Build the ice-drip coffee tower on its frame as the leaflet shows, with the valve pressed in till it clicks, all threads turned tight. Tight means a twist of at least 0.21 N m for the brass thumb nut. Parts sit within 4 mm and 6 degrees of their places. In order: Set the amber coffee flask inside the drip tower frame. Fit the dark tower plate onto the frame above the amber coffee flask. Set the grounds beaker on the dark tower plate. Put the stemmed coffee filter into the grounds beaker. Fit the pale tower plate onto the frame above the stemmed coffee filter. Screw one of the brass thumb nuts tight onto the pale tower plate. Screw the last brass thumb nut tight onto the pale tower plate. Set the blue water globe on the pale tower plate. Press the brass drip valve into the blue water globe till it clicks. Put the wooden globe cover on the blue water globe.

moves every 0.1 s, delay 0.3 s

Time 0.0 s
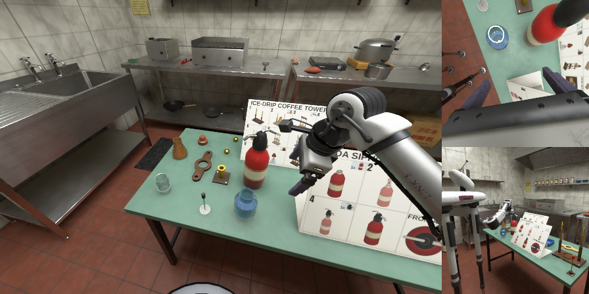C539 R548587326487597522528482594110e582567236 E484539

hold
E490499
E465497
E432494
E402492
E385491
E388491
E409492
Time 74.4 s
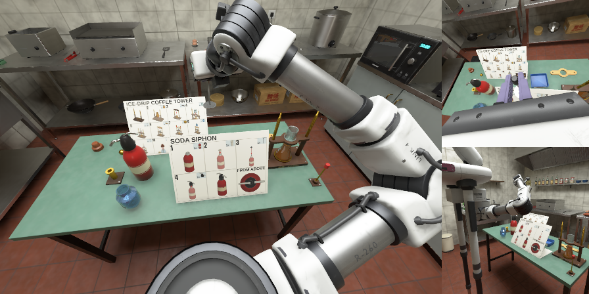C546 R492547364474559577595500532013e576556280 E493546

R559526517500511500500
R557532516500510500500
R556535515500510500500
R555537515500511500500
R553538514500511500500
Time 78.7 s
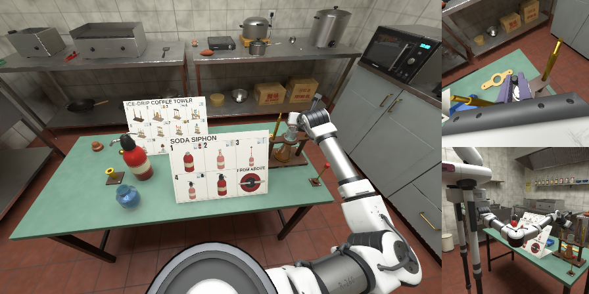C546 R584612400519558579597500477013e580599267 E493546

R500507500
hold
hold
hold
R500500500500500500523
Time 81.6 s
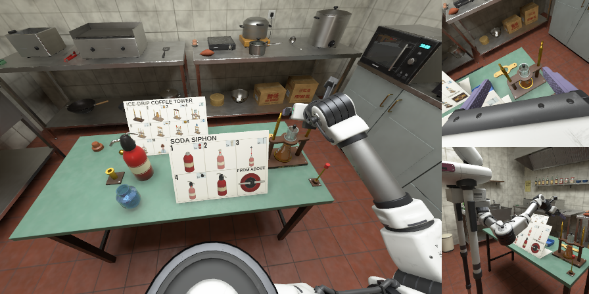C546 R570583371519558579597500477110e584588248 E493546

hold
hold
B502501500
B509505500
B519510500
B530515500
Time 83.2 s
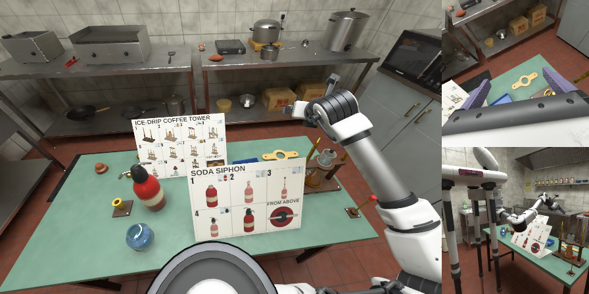C546 R570582370519559579597500477110e587587245 E493546

B541521499
B532516500
B523512500
R501499498 B513507500
hold
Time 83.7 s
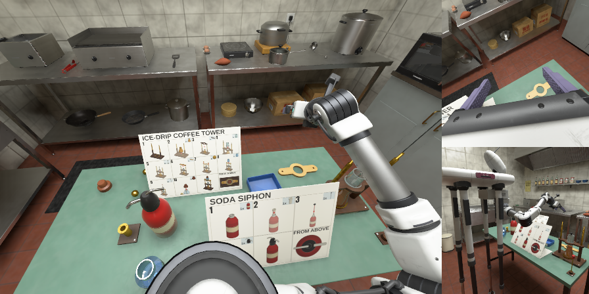C546 R570582370519559579597500477110e586587246 E493546

hold
hold
hold
hold
hold
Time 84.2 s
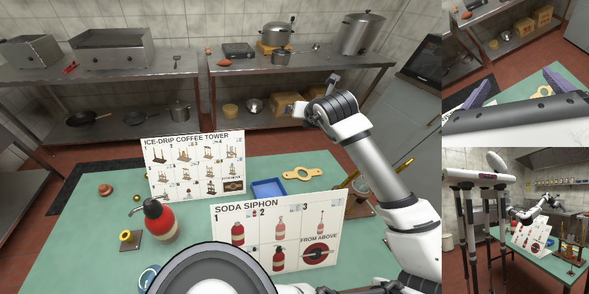C546 R570582370519558579597500477110e584587248 E493546

hold
hold
Re502487493
Re503470486
Re502461485
Re500459485
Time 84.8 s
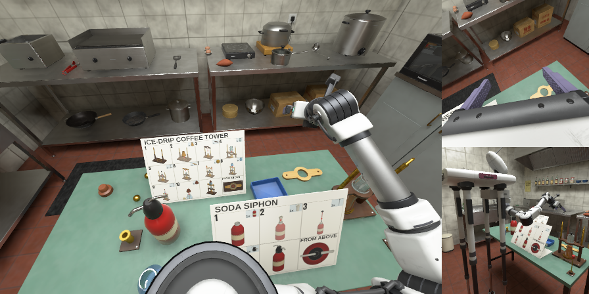C546 R570582370519559579597500477110e585587248 E493546

R500500500e498459486
R501500499e495457488
Re493457489
Re491458491
R500499500e489458493
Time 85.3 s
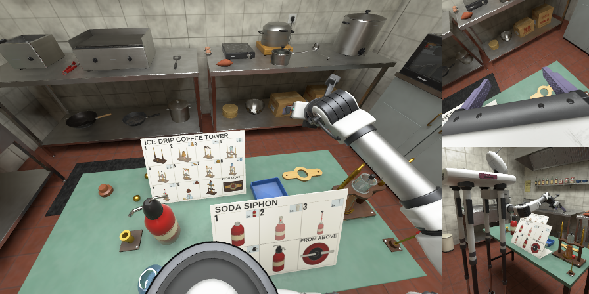C546 R569582370519559579597500477110e585568241 E493546

Re487458495
Re488466497
hold
hold
R501500500
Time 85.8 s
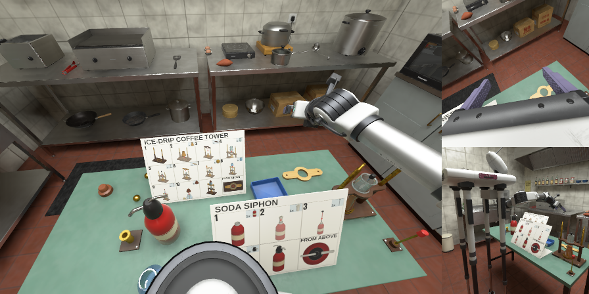C546 R569581370519559579597500477110e580546237 E493546

hold
hold
R499491500498497500500e501502500
R501481500495493500500e503507501
R507475502493488501500e508520507
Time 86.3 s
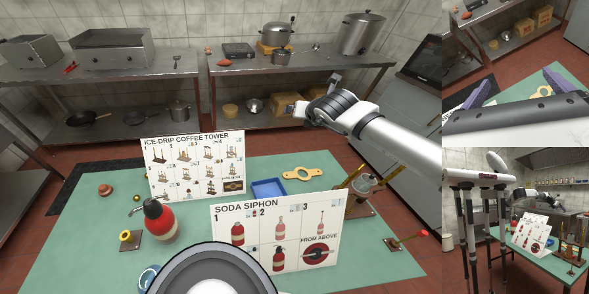C546 R570582370518559579597500477110e578542236 E493546

R516477504490484501500e509523515
R528486507489482501500e508521523
R537495509489482500500e506518530
R541505509489482498500
R537515507489481496500
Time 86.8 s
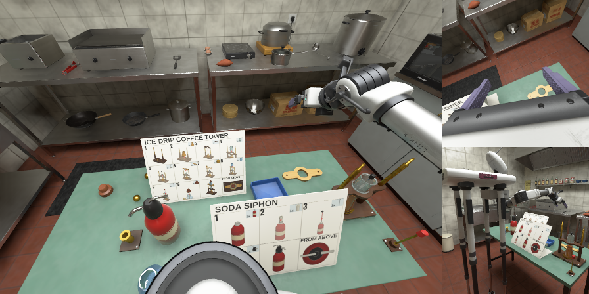C546 R573573371506567574600499493110e581548239 E493546

R525531504490481494500
R513546501491482492500
R507554499491482491500
R506555498491482491500
R506556499491482491500
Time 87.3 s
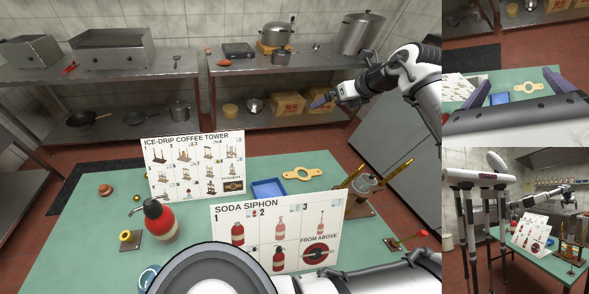C546 R590578374485580558596498527110e583557256 E493546

R506555499491482491500
R506554498491482491500
R506554498491482491500
R507554498491482491500
R507554499491482491500
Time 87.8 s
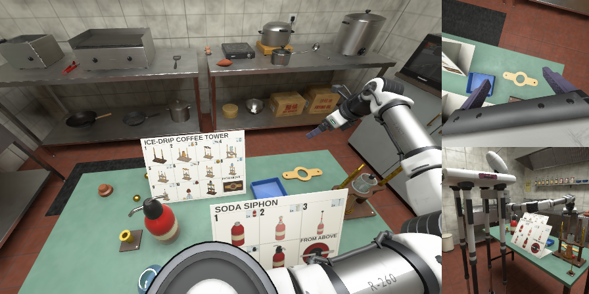C546 R594607374482590539581491558110e583567265 E493546

R508553499491482491500
R508553498491482491500
R508552498492483491500
R507549499492483491500
R506541500493486493500
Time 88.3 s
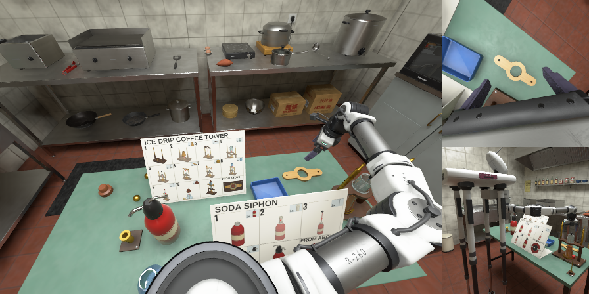C546 R597635373487598518555492583110e580576276 E493546

R505533500494489494500
R504523499496492496500
R502515499498494497500
R501507500
hold
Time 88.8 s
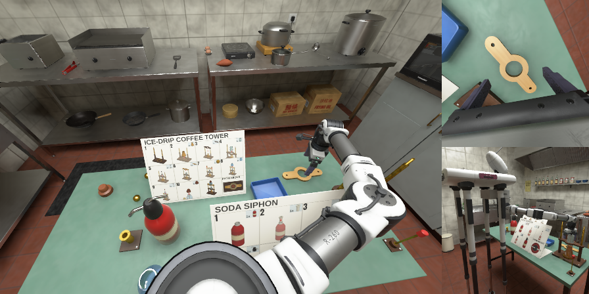C546 R601659372497600502530499596110e575584287 E493546

hold
hold
Re500493502
Re500486505
R501499501e498480507
Re496476508
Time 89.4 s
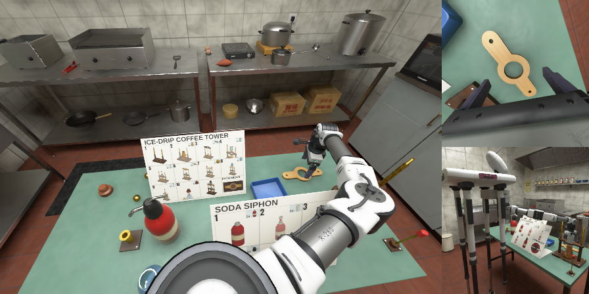C546 R601663372500600500524500597110e574586288 E493546

R500498500
R500499499e494477511
R500500500e492477513
Re490477514
R500499500e491483512
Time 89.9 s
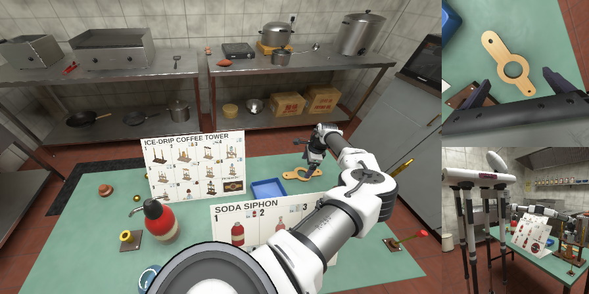C546 R601664372500600500524500597110e573577291 E493546

R501499500e489483512
R501499500e489485511
R501499501500500499500
hold
hold
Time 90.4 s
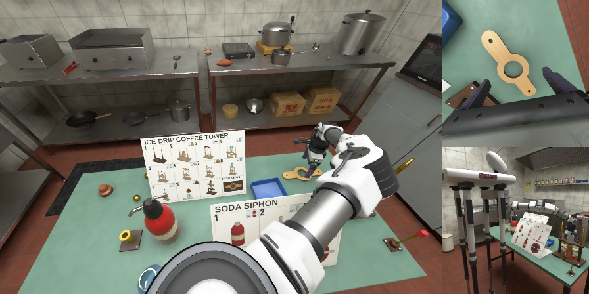C546 R601663372500600500525500597110e568566298 E493546

R499511496e505508495
R498521494500500501500e507516494
R498526495e506520494
R499523497e505521498
R500520498e504521498
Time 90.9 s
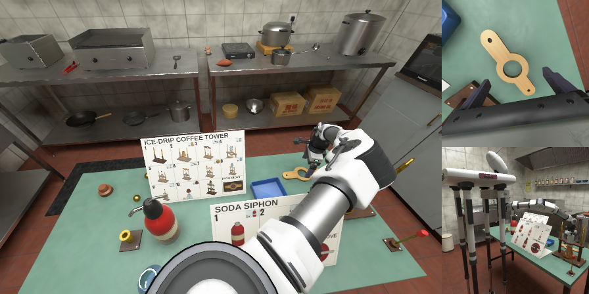C546 R601664372501600500525500597110e567565299 E493546

R500516500e503518498
R500509500e502510499
Re501503500
hold
hold
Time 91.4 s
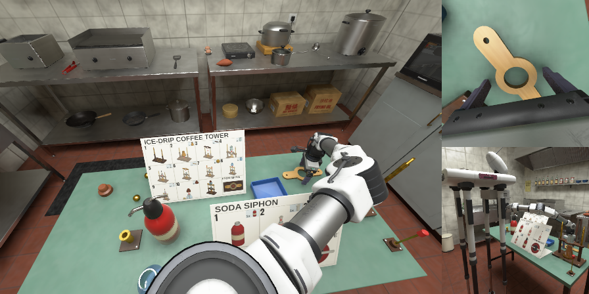C546 R601675370499600500525500597110e569575297 E493546

R500500500500500500460
R500500500500500500460
R500500500500500500460
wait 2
R500500500500500500460
R500500500500500500460
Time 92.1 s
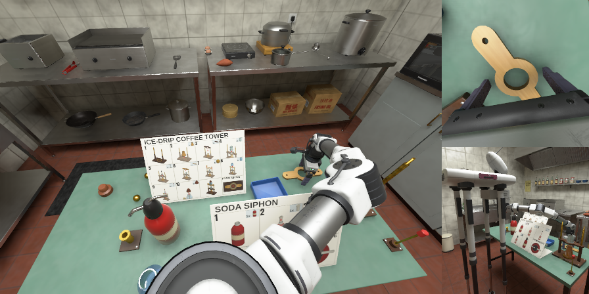C546 R601676370500600500525500597103e569576297 E493546

R500500500500500500490
R500499500500500500490
R500490500500500500490e504497495
R500478499e507491491
R503464497e510485484
R505453496e509478485
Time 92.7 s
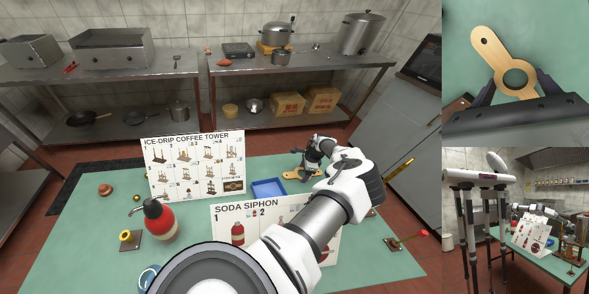C546 R601676370500600500525500597082e569576297 E493546

R507446495
R507445494
R508444493
R507444494
R507444493
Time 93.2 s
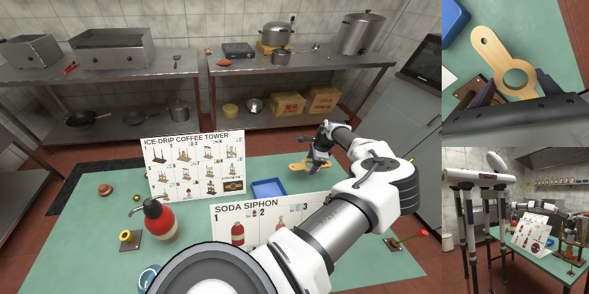C546 R603654369500600501524499597082e573566290 E493546

R507444494
R508444494
R508444494
R508444494e497485497
R508444493
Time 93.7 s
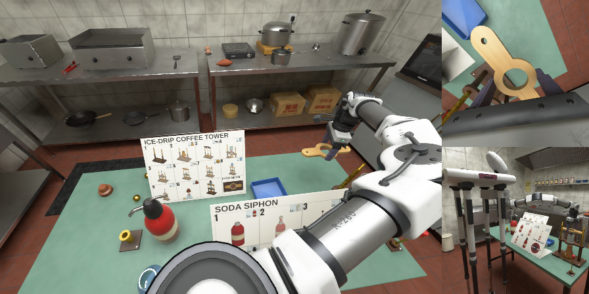C546 R607624365500600501524500597082e573551284 E493546

R509445492499501500500
R512449490
R524466481
R536484471
R543495465
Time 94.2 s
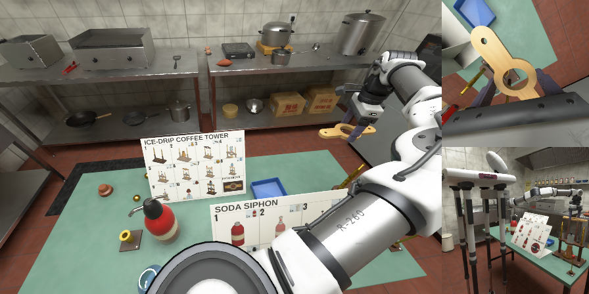C546 R612595361500600500525500597082e570542282 E493546

R542499465
R536500471
R530500476
R521501483
R513500489
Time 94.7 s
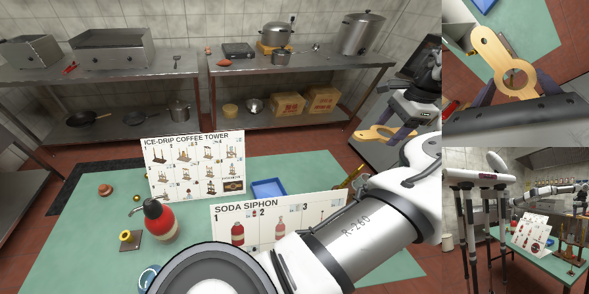C546 R631588346499600500525500597082e572542279 E493546

R506500495
R502500498
hold
hold
hold
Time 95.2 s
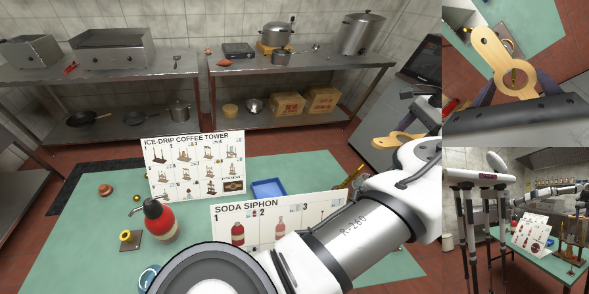C546 R639588339500600500525500597082e573546280 E493546

hold
R500500501e502505500
Re503508500
hold
R499501498e504505494
R494503493e510502476
R488506488501500500500e515499459
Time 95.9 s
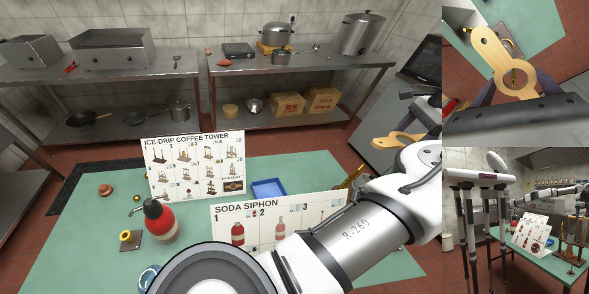C546 R639588340500600500525500597082e573547280 E493546

R482507483
R479509481502500500500
R481511483
R486512487
R493512493
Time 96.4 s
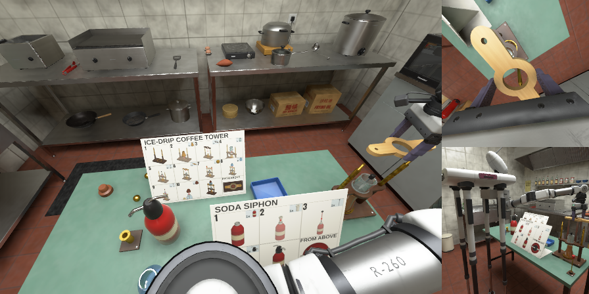C546 R633591334501600501525499597082e578548266 E493546

R497510498
R499506500
hold
hold
hold
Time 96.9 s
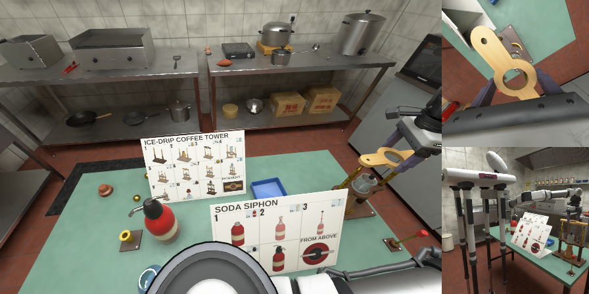C546 R628596330501600502525498597082e581548252 E493546

hold
R500502500
R500505499
R500508499
R501508500
R501505500
hold
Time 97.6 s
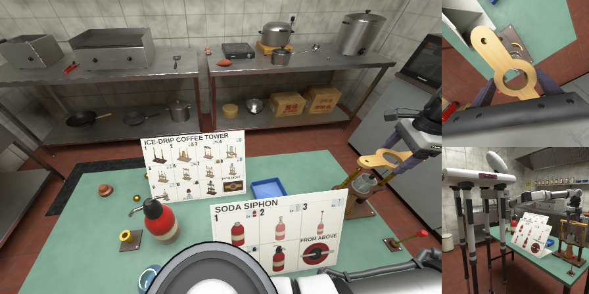C546 R628598329501600502525498597082e581548252 E493546

hold
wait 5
R500505500
R500511500
R500514500
R500512500
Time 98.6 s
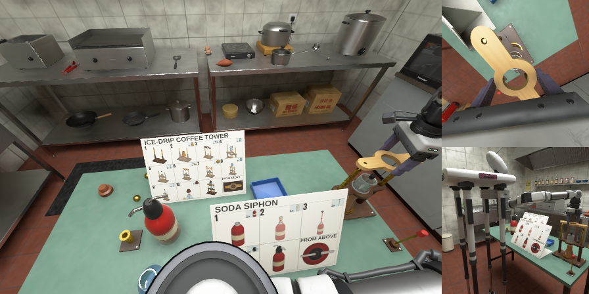C546 R628600329501600502525498597082e581549252 E493546

R500507499
hold
hold
R500502500500500500516
hold
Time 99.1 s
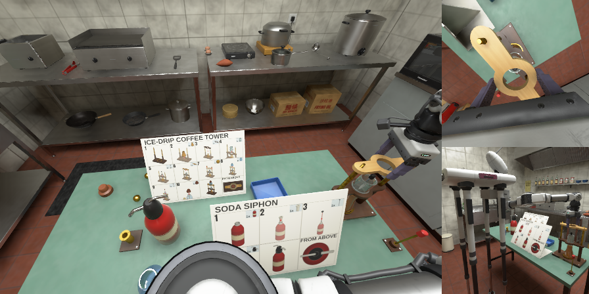C546 R628605329501600502525498597082e582552251 E493546

hold
hold
hold
R500499500
R500494500
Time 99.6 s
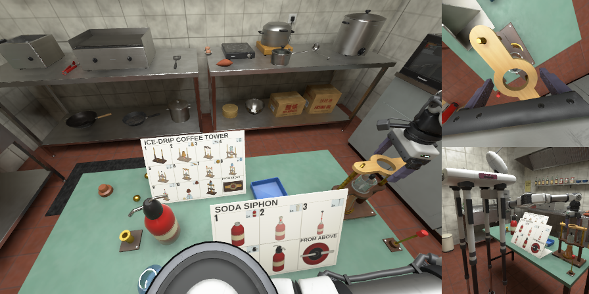C546 R628605329501600502525498597098e582552251 E493546

R500486500
R499479500500500500464
R496476500500499500500
R488476500
R475478501500498500500
R460480501499496500500
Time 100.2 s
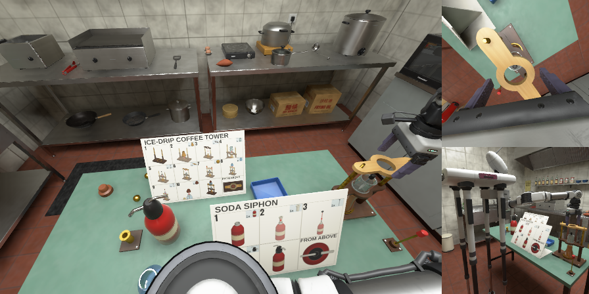C546 R628599329501600502525498597098e581550251 E493546

R446482502499495501500e496489484
R438484502499494501500e498496484
R435486502499494501500
R433489502499494501500e501502493
R432491502499494501500e502505497
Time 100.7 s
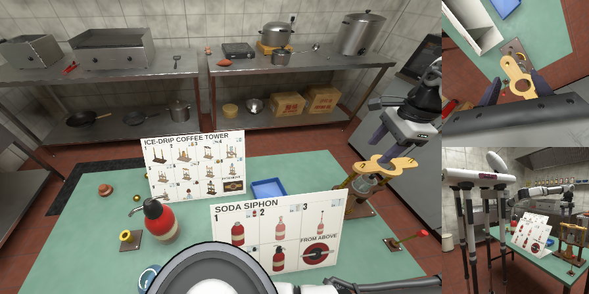C546 R609588330501600501519498598062e579542246 E493546

R432494502500493501500
R432496503500493501500
R431498503500494501500
R431500503499494501500e501502518
R431500502500494501500e502506524
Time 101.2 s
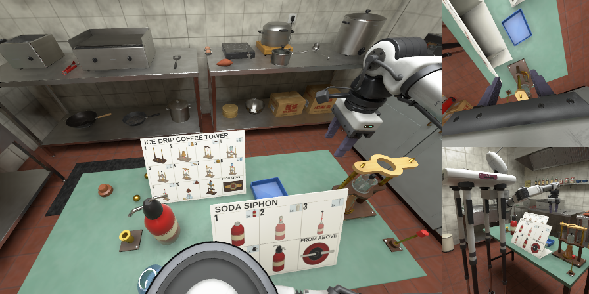C546 R574583331501600501507499600062e579542242 E493546

R431500503500493502500e499501527
R431500502500493501500
R431500502500494501500e494500539
R431500502500494501500e492503545
R431500503500494501500
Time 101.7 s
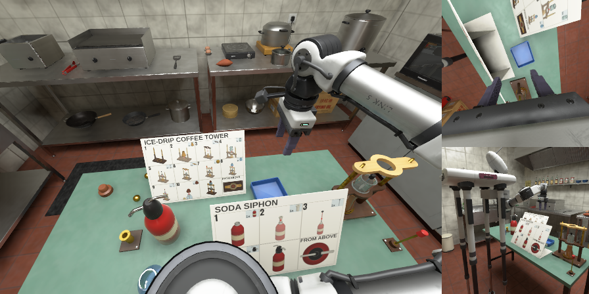C546 R539583332501600501495500600062e578541252 E493546

R431500502500494501500e480490547
R431500502500494501500e478499554
R432500502500493501500e473499555
R432501503500493501500e467504558
R432500502500494500500e462502555
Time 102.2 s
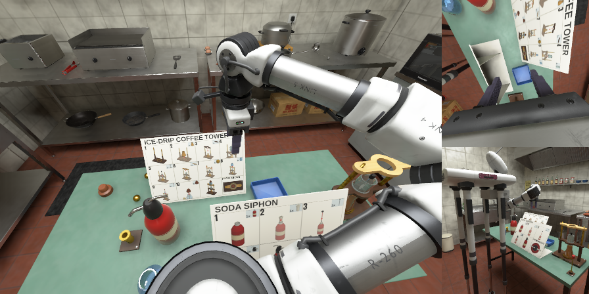C546 R503582333501600501485500599062e572538274 E493546

R432500501500494500500e455498550
R432501502500494500500e451504550
R433505502500494501500e448507546
R435513502500493501500
R438522502501493501500
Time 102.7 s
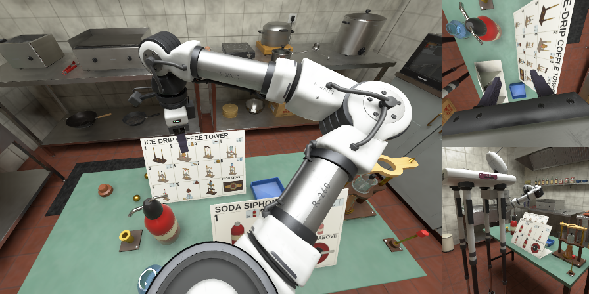C546 R467582335501600500473500596062e553538303 E493546

R443532502501493501500
R450542502501493500500
R458551502500493500500
R466557503500493501500
R471561503501493501500
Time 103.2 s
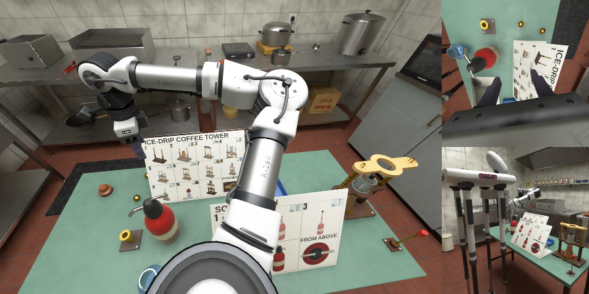C546 R435593336501600500462500592062e526541323 E493546

R474562502501493501500
R474563502501494501500
R475563502500494501500
R476563502500494500500
R476561503501494500500
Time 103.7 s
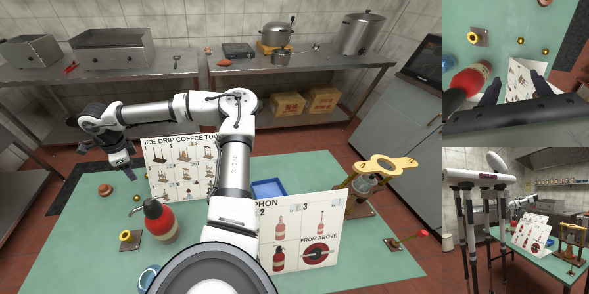C546 R417624336501600500450500587062e508554332 E493546

R478555503501494501500
R482546502500495501500
R488535502500496501500
R492523502
R496512501
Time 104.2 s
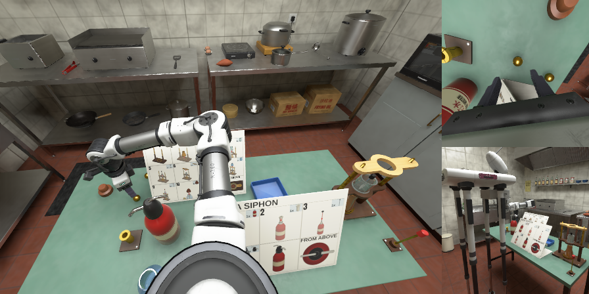C546 R404654337501600500442500581062e492572335 E493546

hold
hold
R500500501
hold
R501505501
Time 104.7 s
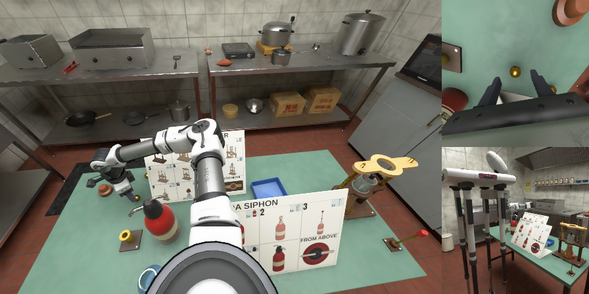C546 R401663337500600500440500580062e487578335 E493546

R504514501
R505521502
R503523502
R502521501
R501517500500499500500
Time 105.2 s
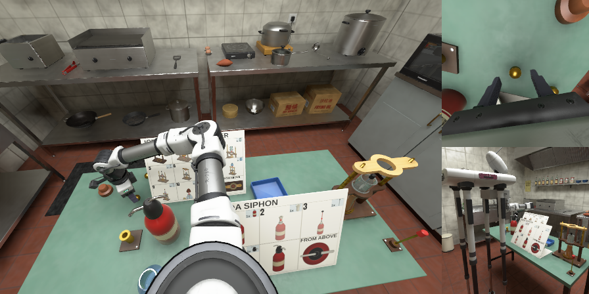C546 R402667338500600500440500580062e488580335 E493546

R500511500
hold
R500501500
hold
hold
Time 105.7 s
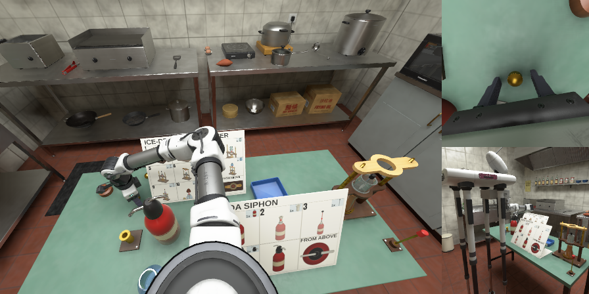C546 R403675338500600500439500579062e487585335 E493546

R500500500500500500460
R500500500500500500460
R500500500500500500460
hold
R500500500500500500460
R500500500500500500460
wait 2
